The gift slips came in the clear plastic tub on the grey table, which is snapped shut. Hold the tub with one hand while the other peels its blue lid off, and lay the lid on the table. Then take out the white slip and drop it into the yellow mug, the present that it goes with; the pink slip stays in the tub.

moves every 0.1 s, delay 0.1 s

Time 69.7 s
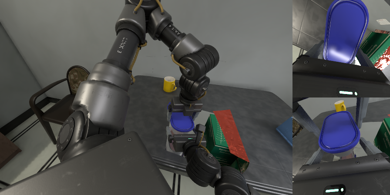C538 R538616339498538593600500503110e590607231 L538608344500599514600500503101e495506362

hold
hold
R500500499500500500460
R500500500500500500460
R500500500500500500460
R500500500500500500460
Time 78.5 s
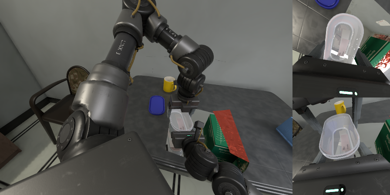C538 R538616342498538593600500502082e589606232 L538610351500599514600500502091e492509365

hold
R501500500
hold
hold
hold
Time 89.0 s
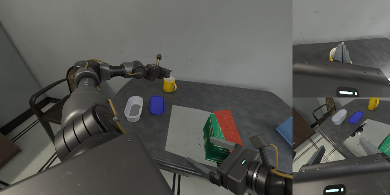C538 R542593300448547571581500559110e619579209 L539595443559531574578500438002e435566373

L509516508503500498500
L503522503
L500525500
L500523500500500500540
L500515499
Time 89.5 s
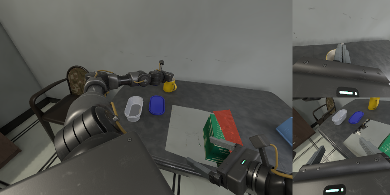C538 R542593300448547571581500559110e620579209 L544604448560526576578500438002e441578373

hold
hold
L500499500
hold
hold
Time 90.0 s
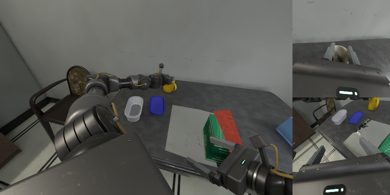C538 R542593300448547571581500559110e620579209 L544608448560526576578500438042e442580373

hold
hold
L499490497495500504519
L497481495490500508534
L494478493488500509500
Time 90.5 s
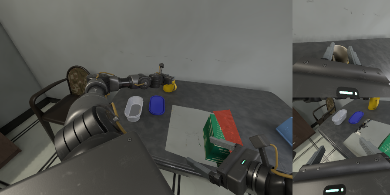C538 R542593300448547571581500559110e620579209 L544607447560529575578500438042e442578373

L493482491488500510540
L492486491488500510527
L491488490487500510524
L491489488486500511500
L491489488487500511511
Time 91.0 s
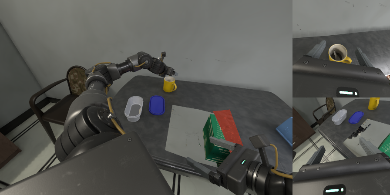C538 R542593300448547571581500559110e620579209 L539597442551557565578500438099e447570376

L491490488487500510500
L492491488488500509500
L495494492492500506500
hold
L501501499499500501500
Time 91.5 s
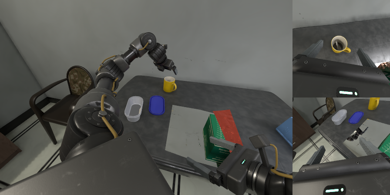C538 R542593300448547571581500559110e619579209 L535593437542574553578500438110e457567379

L501501500
hold
hold
hold
hold
